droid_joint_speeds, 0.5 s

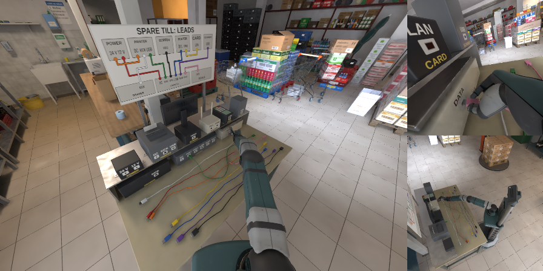R joints 10 79 43 -5 70, 921 -110 49, 70 46 -55, 52 -85 -4, 0, tips 11 35 123, 17 60 125, 6 38 71. Torso joints 657. Base. Head -3 39. Camera 25 168 770, 77 -4 -63, -5 -100 0

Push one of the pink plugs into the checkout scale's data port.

[0.00, -0.02, 0.01, 0.01, 0.00, 1.00, 0.000, 0.000, 0.000, 0.000, 0.000, 0.000, 0.000, 0.000, 0.000, 0.000, 0.000, 0.000, -0.002, 0.00, 0.00]
